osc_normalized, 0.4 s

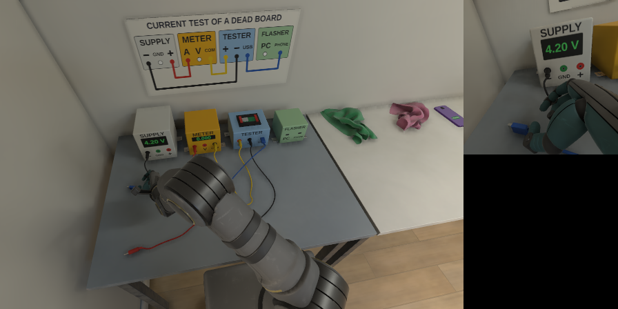R 504 378 39, 25 78 -58, 95 -31 0, 11, tips 15 22 91, 14 57 92, 5 36 62. Base. Camera 16 145 699, 64 -12 -75, -18 -98 0

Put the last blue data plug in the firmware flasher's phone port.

[0.049, 0.151, -0.161, -0.004, -0.014, 0.014, 0.78, 0.000, 0.011, 0.000, 0.002, -0.020, 0.000, 0.000, 0.000, 0.000, 0.000, 0.000, 0.000]
